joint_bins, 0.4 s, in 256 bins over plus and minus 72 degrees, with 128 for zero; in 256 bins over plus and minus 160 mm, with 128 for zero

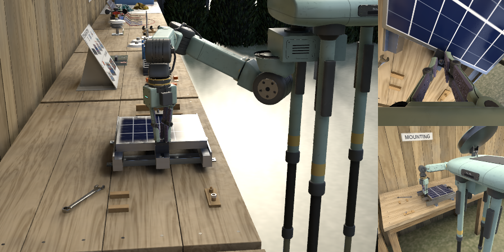R joints 32 112 -80 112 -66 91 147, 605 205 107, 0 0 -100, -90 -43 1, 15. Torso joints 616. Base. Camera 653 1662 599, -8 -95 -31, -100 9 -1

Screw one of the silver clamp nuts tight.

127 126 129 128 126 130 117 40 128 128 128 128
